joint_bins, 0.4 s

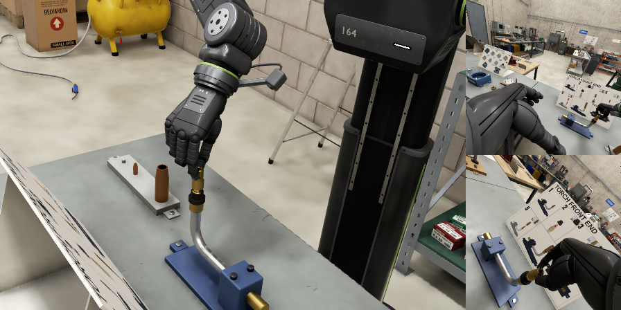R joints 99 16 -109 76 -111 56 -115, 647 -22 179, -1 0 -100, 99 11 -1, 2, tips 8 28 105, 16 48 105, 6 37 61, -8 34 54, -18 34 49. L joints 59 117 -40 134 110 -39 72, 399 313 401, 32 -71 -63, -89 -45 6, 81, tips 13 10 103, 18 -89 104, 3 -89 105, -11 -90 102, -24 -88 86. Torso joints 825. Base. Camera 1141 381 570, -71 -50 -49, -61 79 9

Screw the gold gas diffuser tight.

128 128 128 128 128 128 128 18 128 118 130 126 138 130 128 128 128 128 128 128 128 128 128 128 128 128 128 128 128 128 255 128 128 128 128 128 128 128 128 128 128 128 128 128 128 128 128 128 128 128
